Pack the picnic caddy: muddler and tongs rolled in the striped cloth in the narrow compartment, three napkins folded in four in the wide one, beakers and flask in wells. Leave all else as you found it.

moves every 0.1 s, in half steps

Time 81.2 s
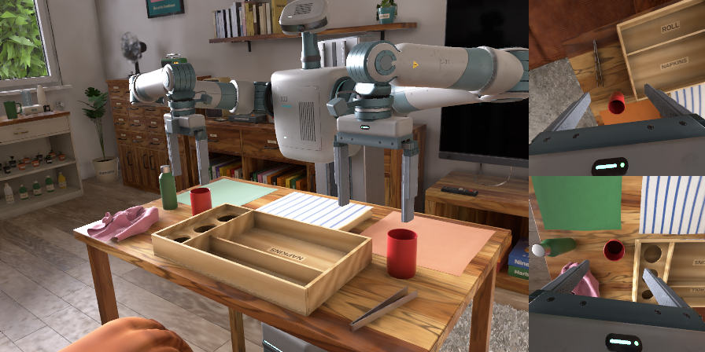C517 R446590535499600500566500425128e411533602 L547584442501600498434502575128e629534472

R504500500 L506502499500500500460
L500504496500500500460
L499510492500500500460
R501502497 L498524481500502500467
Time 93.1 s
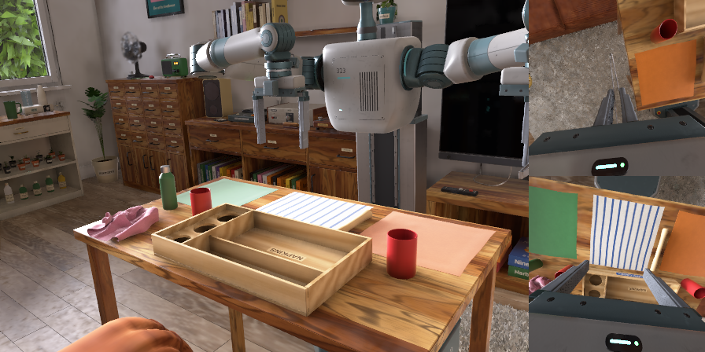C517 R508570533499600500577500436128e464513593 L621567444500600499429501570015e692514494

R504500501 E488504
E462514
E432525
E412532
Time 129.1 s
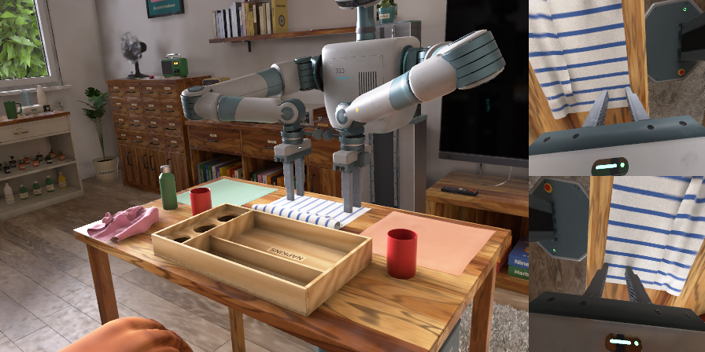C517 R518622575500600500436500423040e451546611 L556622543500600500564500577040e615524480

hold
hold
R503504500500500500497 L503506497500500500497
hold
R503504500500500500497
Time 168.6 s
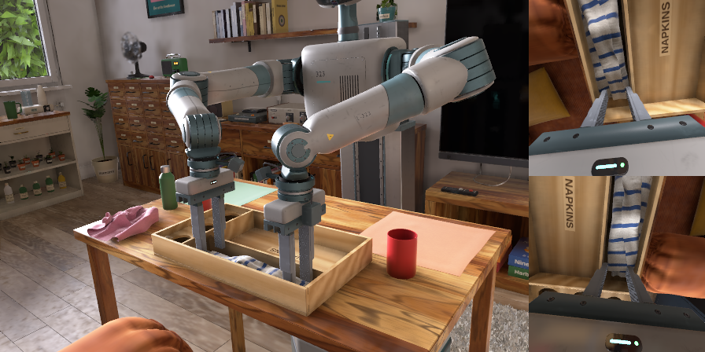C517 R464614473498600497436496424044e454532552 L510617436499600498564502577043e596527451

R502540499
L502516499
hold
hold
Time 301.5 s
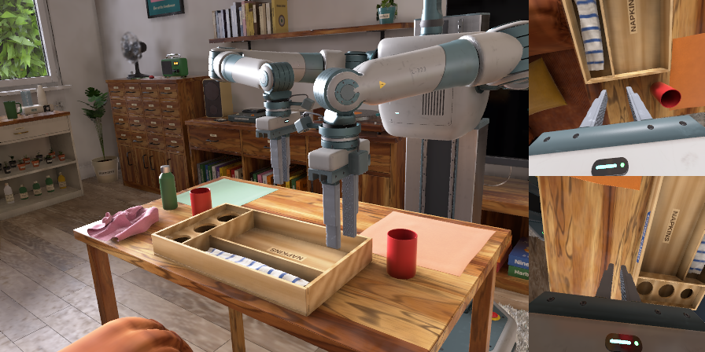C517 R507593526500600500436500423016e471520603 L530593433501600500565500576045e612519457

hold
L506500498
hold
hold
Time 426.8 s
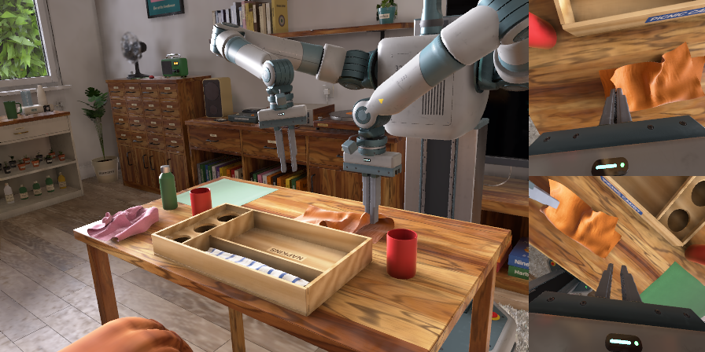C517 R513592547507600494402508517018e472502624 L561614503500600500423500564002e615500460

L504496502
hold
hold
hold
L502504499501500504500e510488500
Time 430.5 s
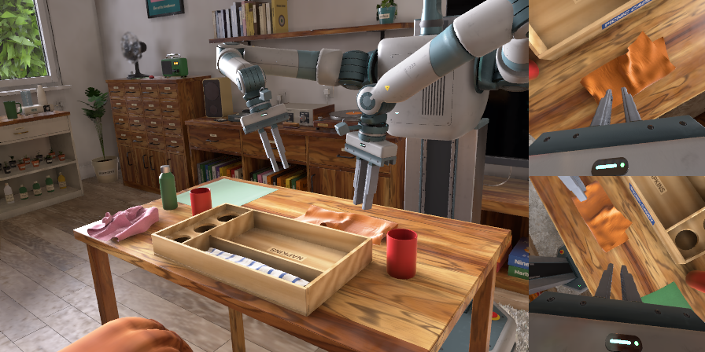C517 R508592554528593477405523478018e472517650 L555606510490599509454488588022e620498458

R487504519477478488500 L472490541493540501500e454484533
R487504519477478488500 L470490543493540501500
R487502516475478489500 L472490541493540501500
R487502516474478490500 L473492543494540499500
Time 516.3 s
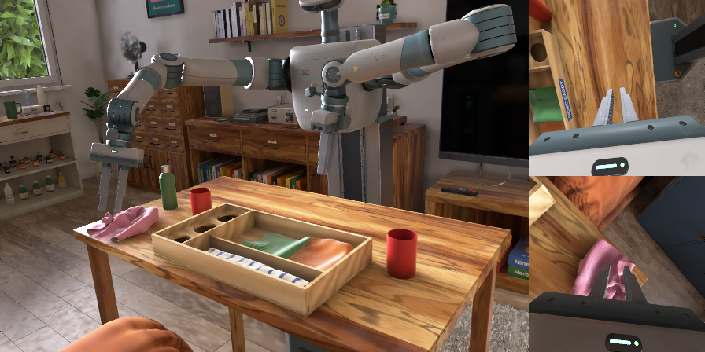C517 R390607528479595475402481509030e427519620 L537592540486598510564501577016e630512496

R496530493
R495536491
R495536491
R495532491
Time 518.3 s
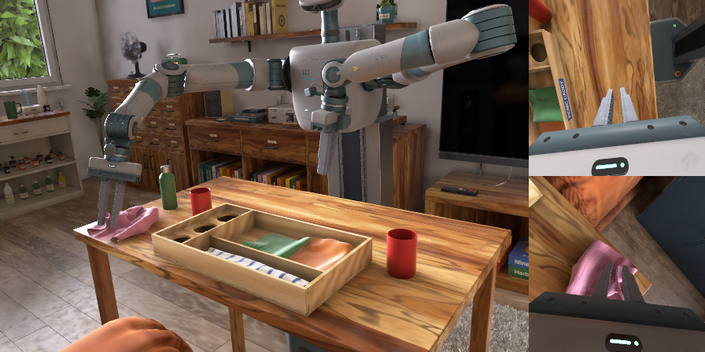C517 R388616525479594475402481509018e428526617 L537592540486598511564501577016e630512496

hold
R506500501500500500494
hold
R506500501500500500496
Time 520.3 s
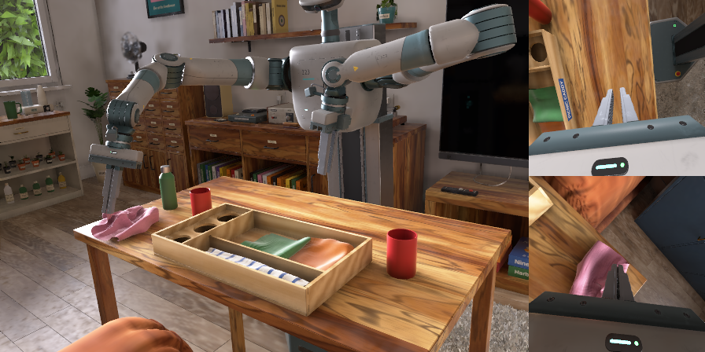C517 R390606526478594473403480510002e427519619 L537592540486598511564501577016e630512496

R519438505497498503500
R521434506
R524428507496498501500
R526422507
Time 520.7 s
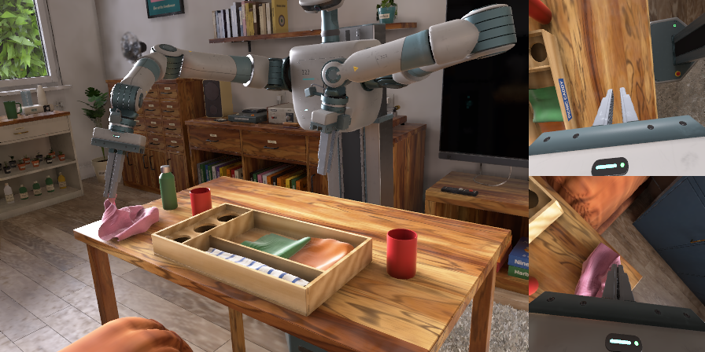C517 R392595527477593471403479509002e426511623 L537592540486598511564501577016e630512496

R529416507494498499500
R532414507493498498500
R530414509493498498500
R532414507493498498500e478466565
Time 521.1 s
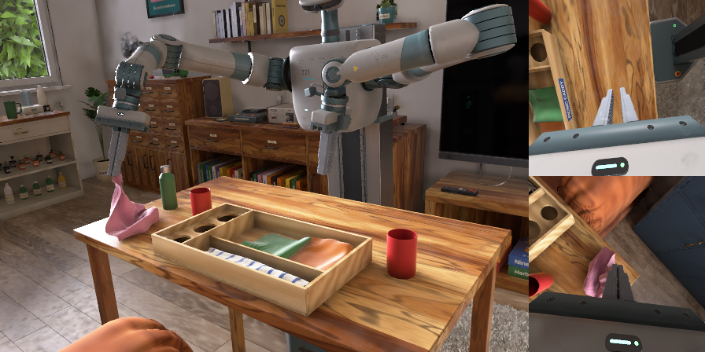C517 R397581529478592467402480509002e425503628 L537592540486598511564501577016e630512496

R531414506494498499500
R531414506494498499500
R531414506494498499500
R529414507494498499500
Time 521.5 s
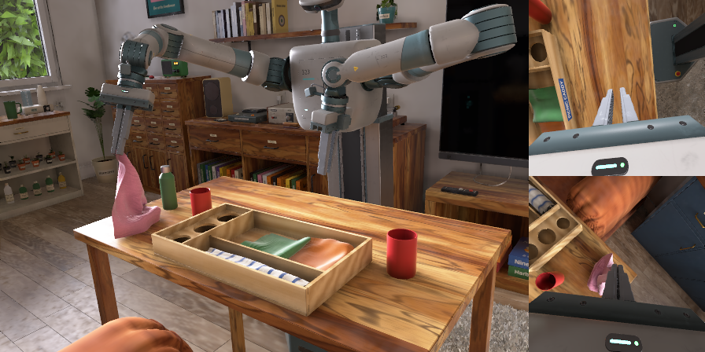C517 R401567530478591464402480509002e426495633 L537592540486598511564501577016e630512496

R531414506493498501500
R529414504493498501500
R530414501493498501500
R530414499493498501500e486480561
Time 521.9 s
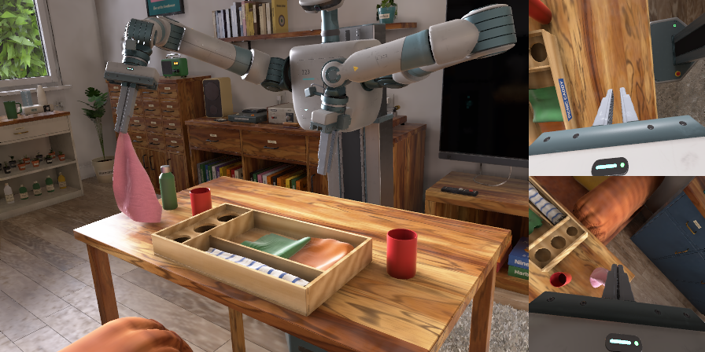C517 R405552531478589460402480509002e427488637 L537592540486598511564501577016e630512496

R530412496490498500500e487480563
R530412496490496500500e487480563
R530412496490496503500
R530412496490496503500
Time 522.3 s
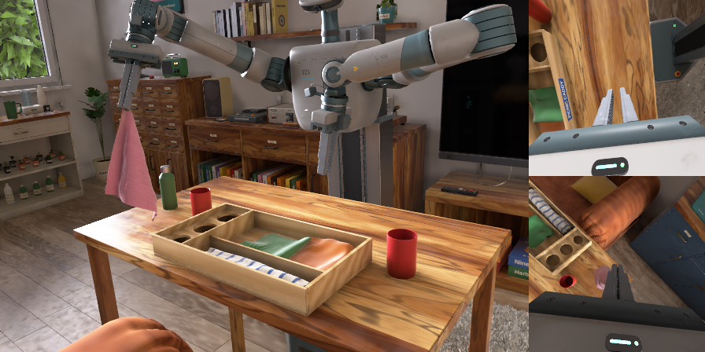C517 R410538530478586454402480508002e430481640 L537592540486598511564501577016e630512496

R530414496491498502500
R530414496491498502500
R529414494491498502500
R527414496491498502500
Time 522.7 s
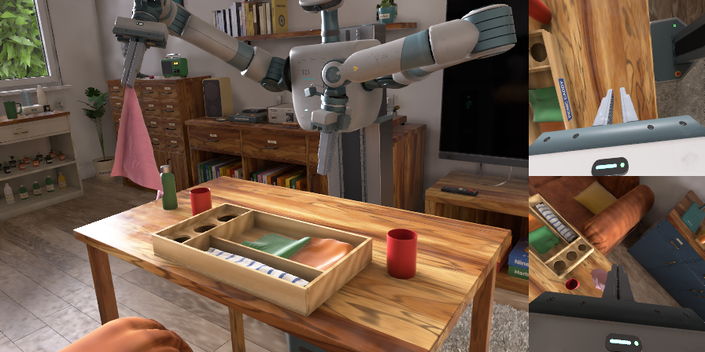C517 R414523530478583449403479508002e433476642 L537592540486598511564501577016e630512496

R526422497491498502500
R523432497493498504500
R519454498
R513470497
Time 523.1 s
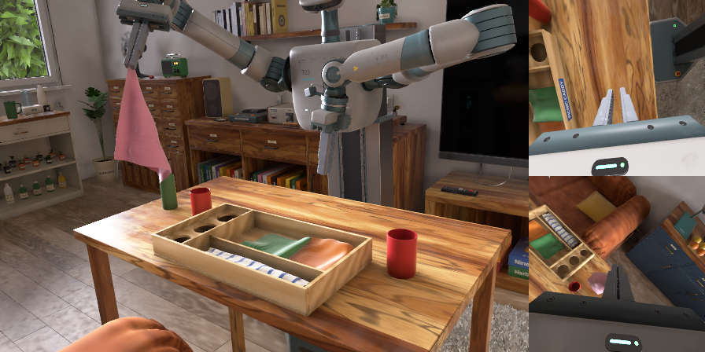C517 R417513530477581446403478508002e435472643 L537592540486598510564501577016e630512496

hold
hold
hold
hold
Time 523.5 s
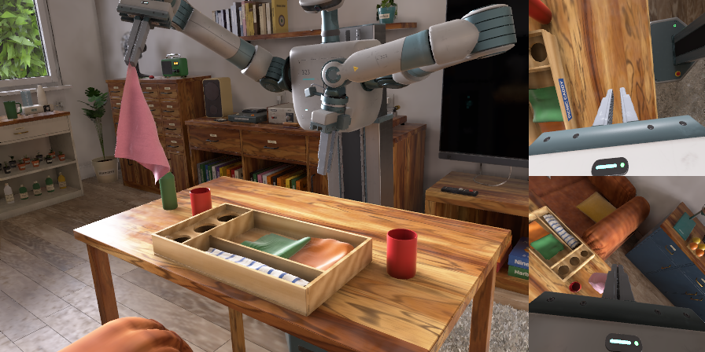C517 R417512529477581446403478508002e436471643 L537592540486598511564501577016e630512496

hold
hold
R500500497
hold
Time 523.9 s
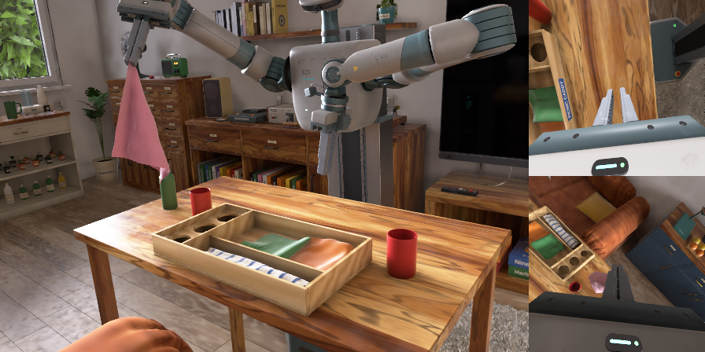C517 R417512529477581446403478508002e435471643 L537592540486598511564501577016e630512496

hold
hold
hold
hold
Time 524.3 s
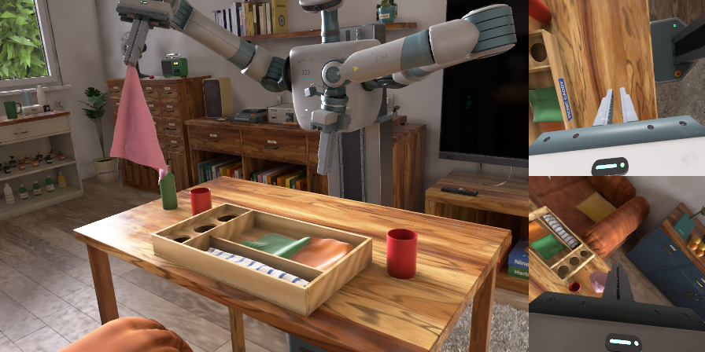C517 R417512529477581446403478508002e435471643 L537592540486598511564501577016e630512496

hold
hold
hold
hold
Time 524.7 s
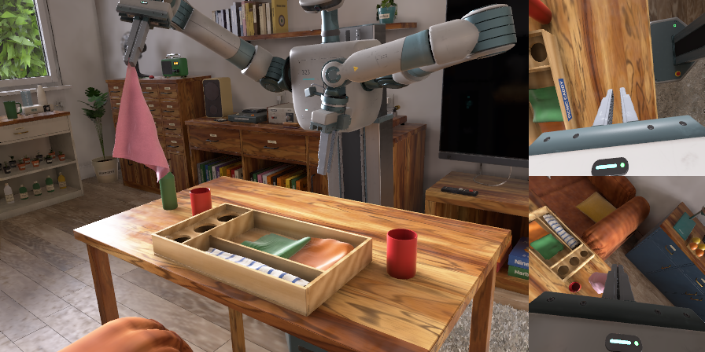C517 R417512529477581446403478508002e435471643 L537592540486598511564501577016e630512496

hold
hold
hold
hold
hold
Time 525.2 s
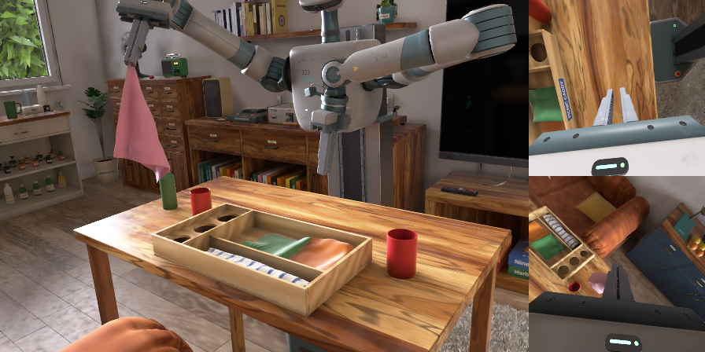C517 R417512529477581446403478508002e435471643 L537592540486598511564501577016e630512496

hold
hold
hold
hold
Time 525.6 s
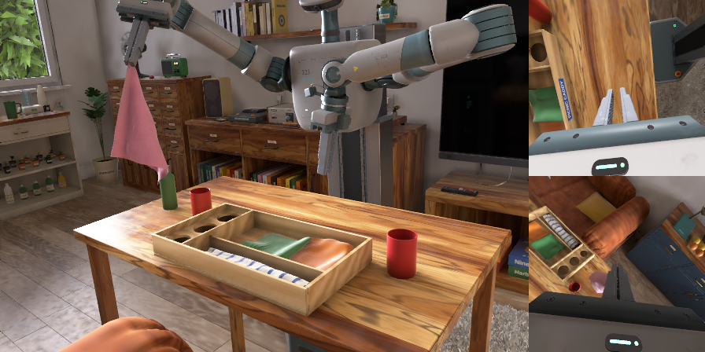C517 R417512529477581446403478508002e435471643 L537592540486598511564501577016e630512496

hold
hold
hold
hold
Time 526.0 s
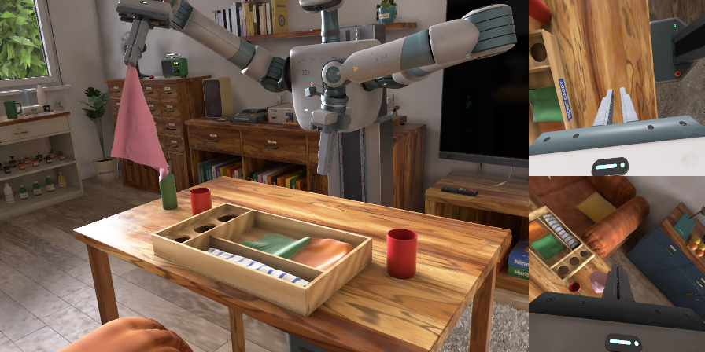C517 R417512529477581446403478508002e435471643 L537592540486598511564501577016e630512496

R506498501499500498500 L502502496501500502529
R508496504499502496500 L500502497503500503500
R516494510499508493500 L497500497505500506500
R525490518500514487500 L495498497508500509500
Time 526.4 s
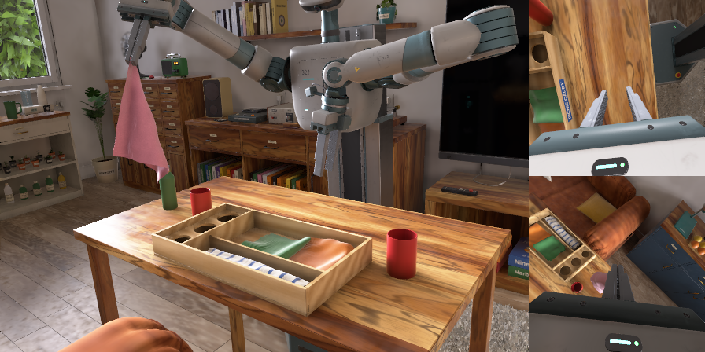C517 R418511530478581446403480510002e435471643 L536592540484598512564501577045e631513496

R533488527500522482500e477502563 L493496498511500514500
R541484534501528476500 L490496498515500519500
R545482538502530475500 L487496500518500519500
R547480539501532473500 L487494500519500520500
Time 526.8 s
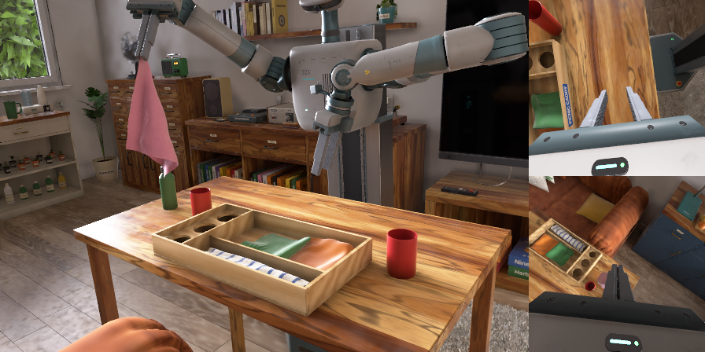C517 R424509536480584449404493525002e437467646 L534591540475595520564500577045e637516497

R546482540502532475500 L484494500518500522500
R546484540501534473500 L486494501518500522500
R545486538502534475500 L486494501517500520500
R545490538502534475500 L486494501515500519500
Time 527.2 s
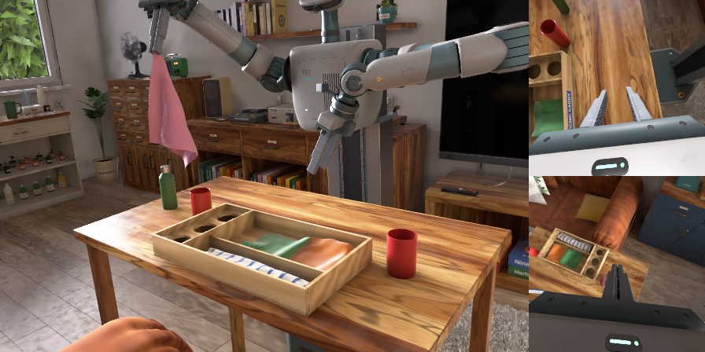C517 R431506543484587453410506543002e439464650 L531590541465589529564500577045e644521498

R542496538505534475500 L484492503515500519500
R540500539505534475500 L483494501514500517500
R539504538505534475500 L481492502514500517500
R539504538505534475500e475508570 L483492501514500517500
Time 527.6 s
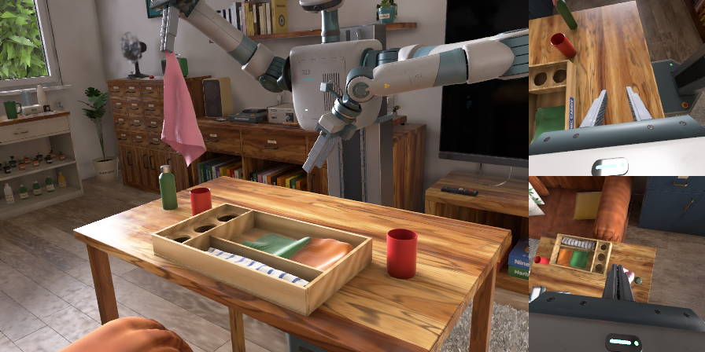C517 R438506549487590458422517560002e440461653 L528588542456583536564500577045e647525499

R541502537507534476500 L483492504514502517500
R542502538507534476500 L483492504514502517500e451492481
R543502537508536478500 L484492503514500517500
R539504538508536478500 L483494501514500517500
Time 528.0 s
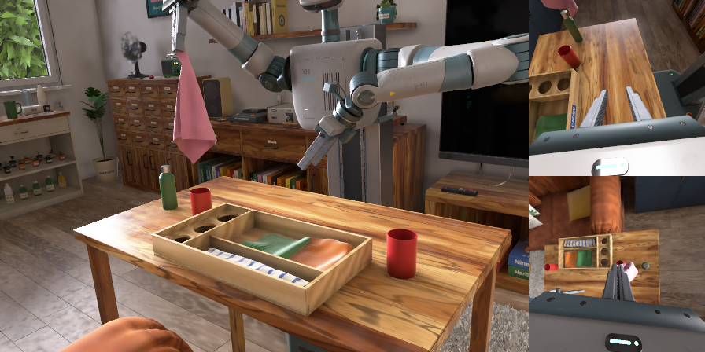C517 R444507556492593463438524575002e442458656 L525586543449575542564500577045e649528500

R539504538508536478500 L483494501514500517500
R541502537508536478500 L483494501513500515500
R541502537508536478500 L484492503513500515500
R541504537509536480500 L483492501513500515500
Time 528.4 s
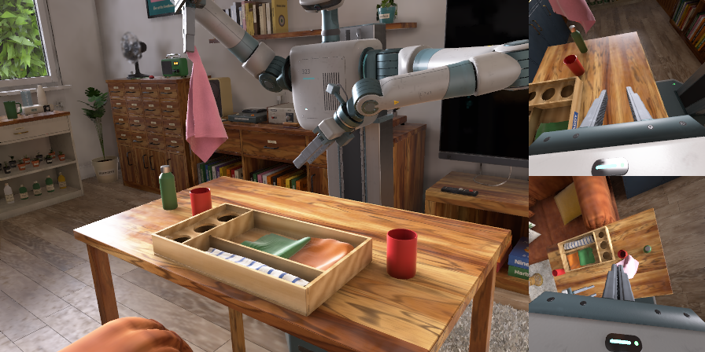C517 R450507562496595468458528587002e444455658 L522585544443567547564500577045e651531500

R539504538509536480500 L484494503514500517500
R538508536510536481500 L481494502514500517500
R535512533510538481500 L483496504513500515500
R534518529512538483500 L480496504511500514500
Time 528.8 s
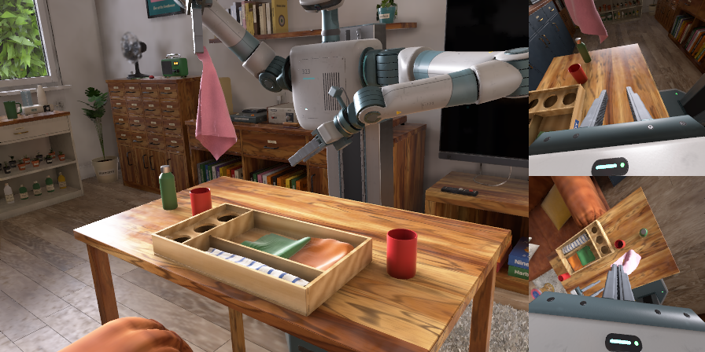C517 R456509568501596473481526595002e445453661 L518583545437558552564501577045e651536500

R532526526512538483500 L480498504511500514500
R529530523512536483500 L477498503511500514500
R528532521512536483500e471522560 L475500505513500513500
R527532520513538484500e473522558 L477500506512500511500e430506475
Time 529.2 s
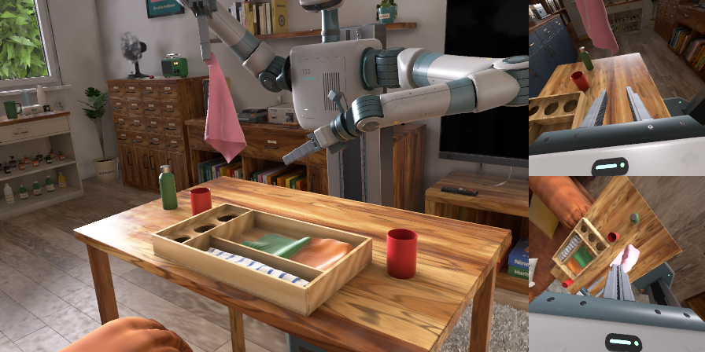C517 R460514572505598479503521598002e446452662 L514583547433550555564500577045e650540500

R527532520513538484500e472520557 L477500506510500512500e430506475
R529534520514538486500e466524554 L478498505510500512500e431506476
R528534521514538486500e455534552 L477500506511500514500e431510476
R527534520513536487500e445544550 L477500506511500514500e430512478
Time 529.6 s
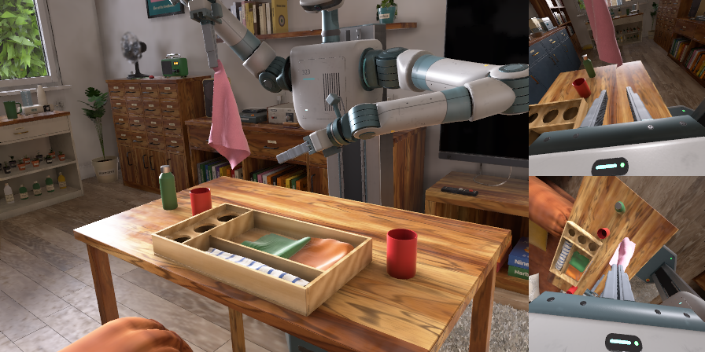C517 R465520576510598485526512596002e448451662 L510582549430541558564500577045e648545500

R522530518511532488500e447544552 L479500507510500512500e433512478
R519524513510528490500 L483500504508500509500
R516516510508520494500 L488502502505500506500
R512508505506512495500 L494502499
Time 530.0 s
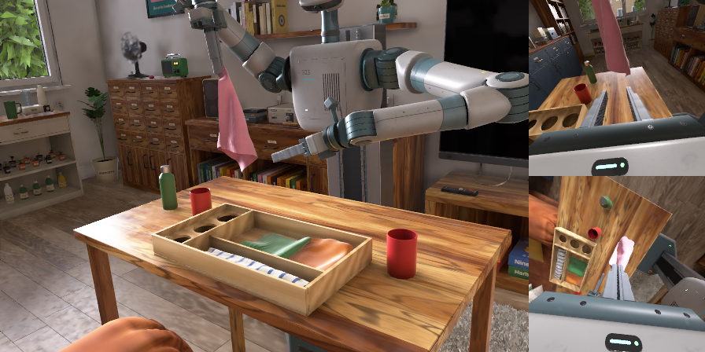C517 R468524578513598488541505591002e446453661 L507581550428535560564501577045e646549500

hold
L502504496501500502500
hold
hold
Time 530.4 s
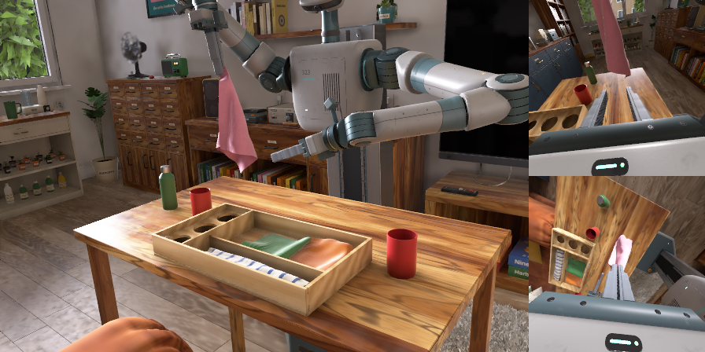C517 R468524578514598489542504591002e446453661 L507581550428534560564501577045e646550500

hold
hold
hold
L503506497
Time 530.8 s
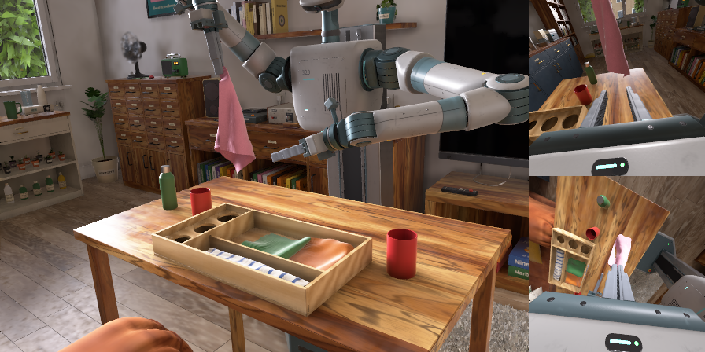C517 R468524578514598489542504591002e446453661 L507581550428534560564501577045e646550500

R500498497 L502508499
hold
L503506497
hold
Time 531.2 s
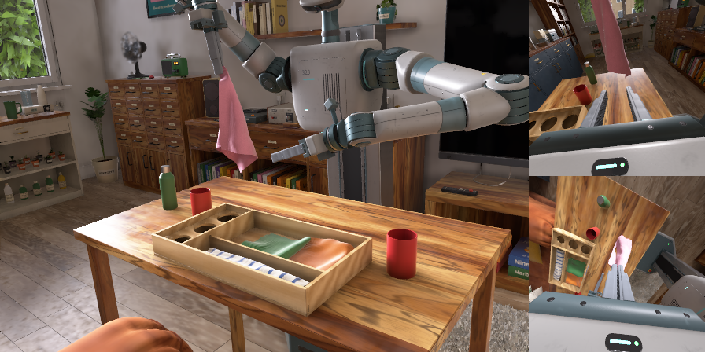C517 R468524578514598489542504591002e446453661 L507581550428534560564501577045e646550500

hold
hold
hold
hold
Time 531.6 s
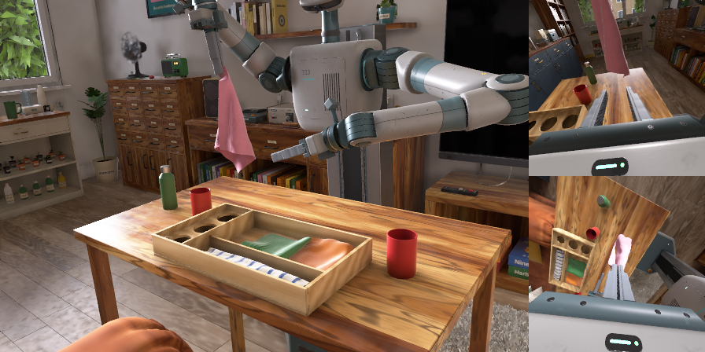C517 R468524578514598489542504591002e446453661 L507581550428534560564501577045e646550500

hold
hold
hold
hold
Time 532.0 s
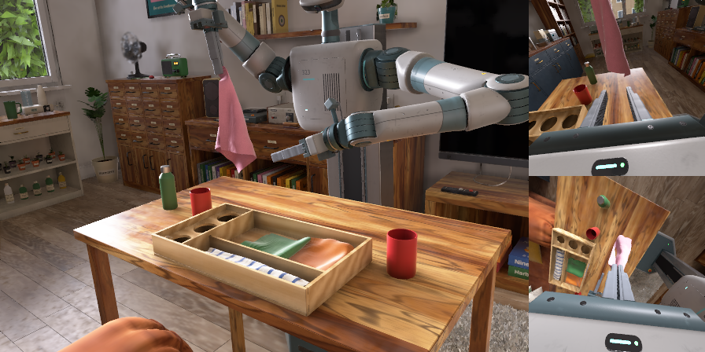C517 R468524578514598489542504591002e446453661 L507581550428534560564501577045e646550500

hold
hold
hold
hold
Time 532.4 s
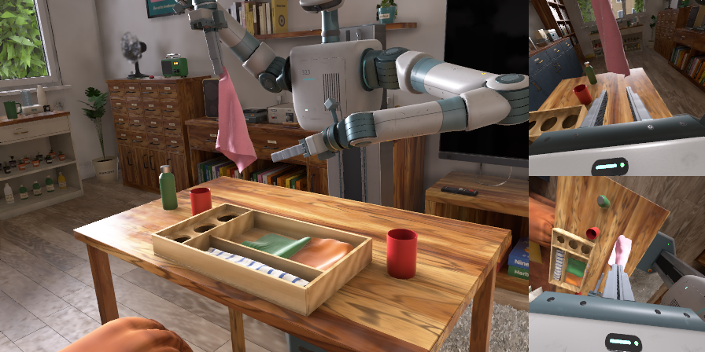C517 R468524578514598489542504591002e446453661 L507581550428534560564501577045e646550500

hold
hold
hold
hold
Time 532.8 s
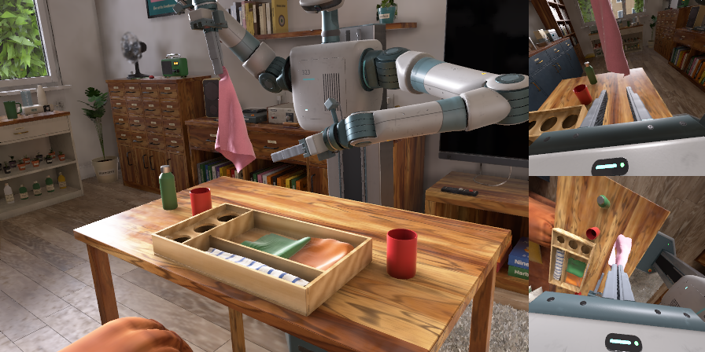C517 R468524578514598489542504591002e446453661 L507581550428534560564501577045e646550500

hold
hold
hold
R503500497500496503500 L500506497
R503500497500488503500 L499506498
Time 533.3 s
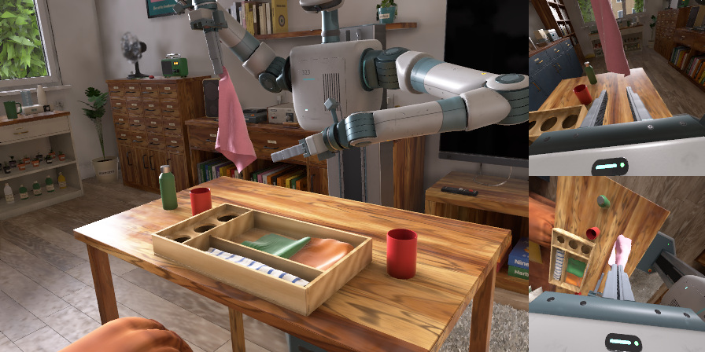C517 R468524578514598489541504591002e446453661 L507581550428534560564501577045e646550500

R503500497498480504500 L497506500
R502498499501472504500 L496504501
R502498499499466506500 L494504502
R502498499501462504500 L494504505503500500500
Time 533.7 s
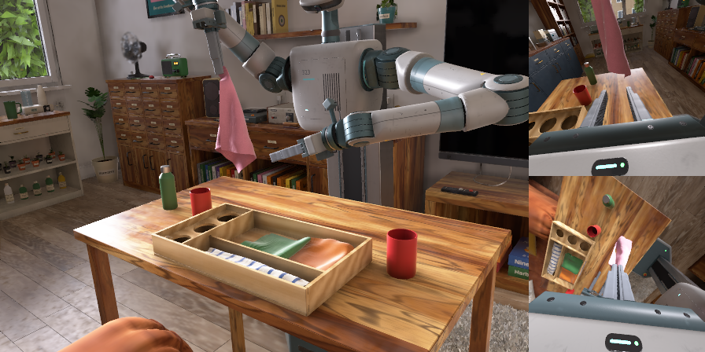C517 R468524578513599491528505596002e445455659 L506581551428534560564501577045e645550499

R503500497501460504500 L493506504
R502500499501458504500 L493506504
R502500499501458504500 L493506504
R502498499499458506500 L493506504
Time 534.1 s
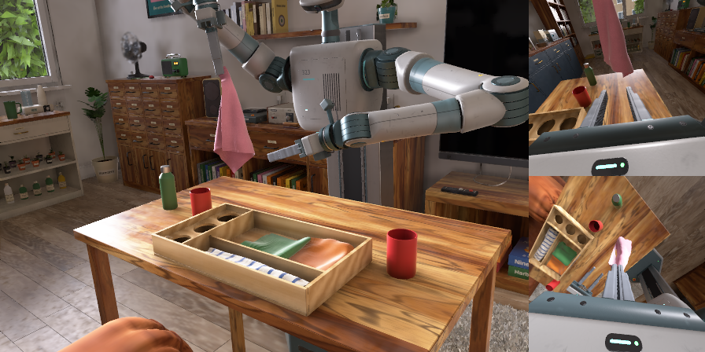C517 R468524578512599494505505600002e443457657 L504581552427534560564500577045e643551499

R502498499501458504500 L494504505
R503498497500458503500 L493504504
R503500497500458503500 L493504504501500502500
R503500497500458503500 L493504504
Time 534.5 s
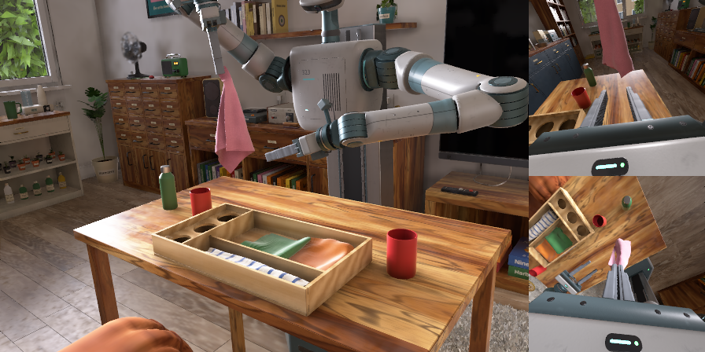C517 R468524578511599497481505598002e442459654 L502581554427534560564500577045e641551498

R502500499501458502500e458532540 L493504504
R502498499503458503500 L493504504
R503498497501460502500 L493506504
R503500497501460502500 L493506504
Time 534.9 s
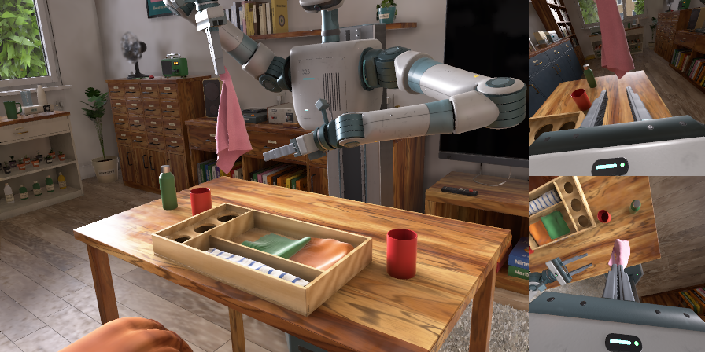C517 R468524578510599501458504591002e441460651 L501581555427533560564500577045e640551498

R500500497501458502500 L493504504501500502500
R500500497501458502500 L493504504
R502500499501458502500 L493504504
R503500497503458500500 L493504504
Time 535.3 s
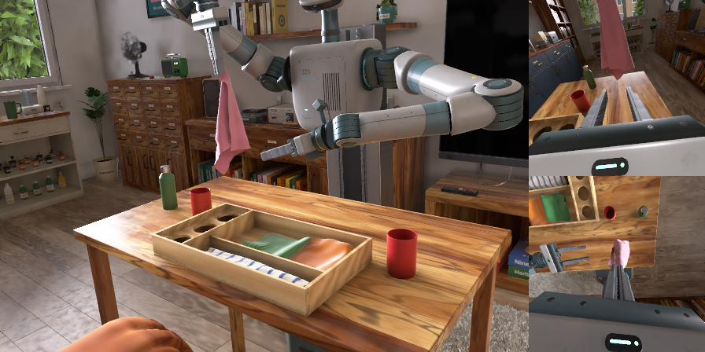C517 R468524578509599504438503578002e440463648 L499581557427533560564501577045e638552498

R503498497503458500500 L493504504
R503500497502458499500 L493504504
R502500499502458499500 L493504504503500500500
R502500499502458499500 L493504504
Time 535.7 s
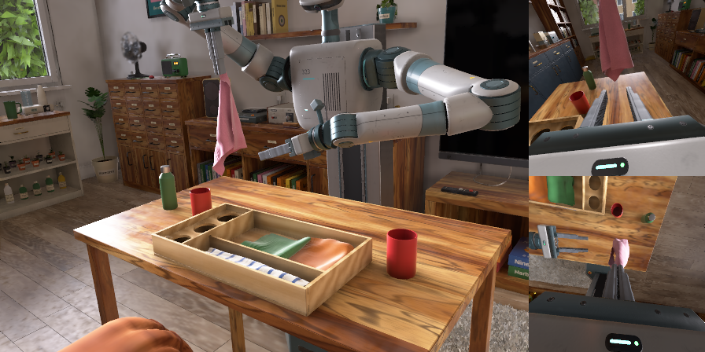C517 R468524578509599507421503561002e439465645 L498581558427532560564500577045e636552497

R502500499502458499500 L491504502
R503498497503458497500 L491504502501500502500e423470478
R503498497503460497500 L491504502e424466477
R503500497503464497500 L494504502e423464478
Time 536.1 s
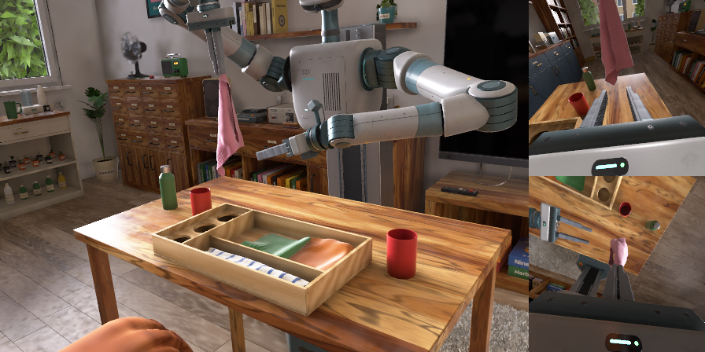C517 R468524578508599510409503541002e438468642 L496581559427532560564500577045e634553497

R502500499502468499500 L494504502e425466479
R502500499502478499500 Le427466480
R503500497500486500500
R503500497
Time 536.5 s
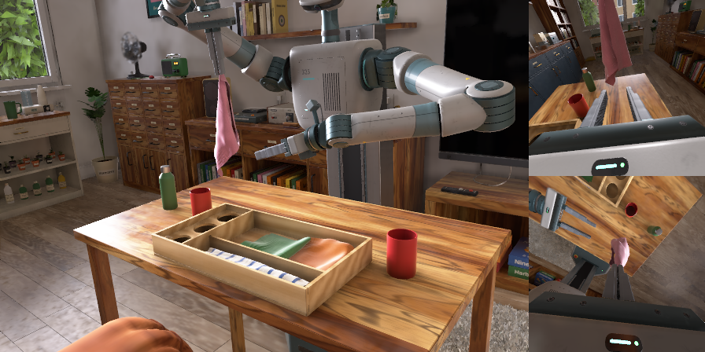C517 R468524578507599512404504527002e438469640 L495581560427532560564500577045e633552496

R503500497500496500500
hold
hold
hold
